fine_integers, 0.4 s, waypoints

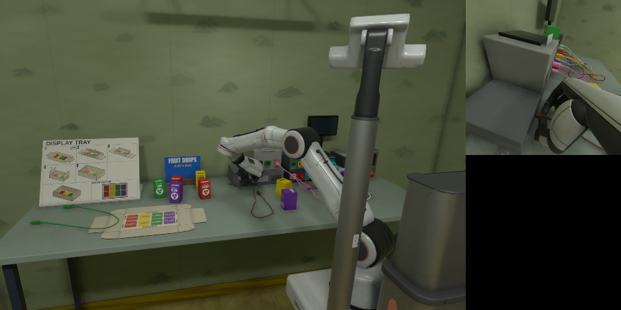R 772 150 849, 40 -2 -92, -3 -100 0, 0, tips 25 51 154, 26 80 157, 9 65 89, -14 61 79, -32 59 72. Base. Camera -557 544 1391, 94 -21 -27, -22 -98 1
77248,15017,84879,30642,-514,6371,0,2494,5149,15372,2581,7966,15672,946,6451,8899,-1425,6139,7877,-3176,5946,7155,0,0,0

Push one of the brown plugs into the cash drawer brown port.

77701,15005,84901,30655,-393,6351,367,2495,4886,15368,2568,8269,15703,946,6449,8779,-1442,6144,7859,-3115,5944,7175,60,4,-4
